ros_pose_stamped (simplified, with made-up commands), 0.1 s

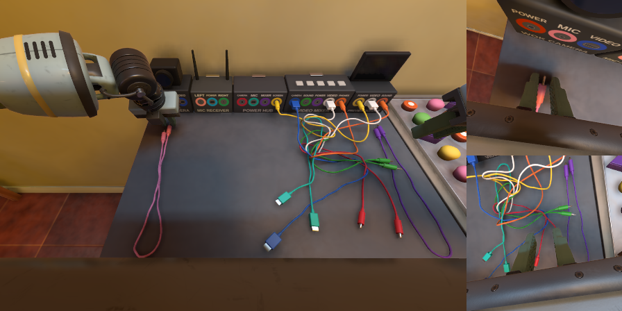R 416 -346 183, 34 1 -94, 1 -100 0, 27. L 597 195 24, 34 2 -94, 5 -100 0, 18. Base. Head 0 55. Camera 193 0 429, 57 0 -82, 0 -100 0
right_pose: {position: {x: 0.4161, y: -0.3457, z: 0.1833}, orientation: {x: -0.985, y: -0.002, z: -0.174, w: 0.002}}
right_gripper: {position: 0.0267}
left_pose: {position: {x: 0.5973, y: 0.1952, z: 0.0235}, orientation: {x: -0.984, y: -0.027, z: -0.173, w: 0.004}}
left_gripper: {position: 0.0182}
base: {forward: 0.0000, left: 0.0000, turn_left: 0.000}
head: {pan: 0.001, tilt: 0.964}

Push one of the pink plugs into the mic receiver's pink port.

right_pose: {position: {x: 0.4159, y: -0.3458, z: 0.1833}, orientation: {x: -0.985, y: -0.002, z: -0.174, w: 0.002}}
left_pose: {position: {x: 0.5962, y: 0.1953, z: 0.0145}, orientation: {x: -0.984, y: -0.026, z: -0.174, w: 0.003}}
base: {forward: 0.0001, left: 0.0000, turn_left: 0.000}
head: {pan: 0.001, tilt: 0.963}
